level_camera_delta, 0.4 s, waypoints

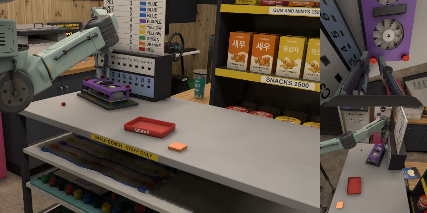R -239 307 1499, 2 100 4, -84 4 -55, 21. Base. Camera 400, 1 29 96, 100 -4 0

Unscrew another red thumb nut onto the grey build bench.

R500499500500514500487 B500500500
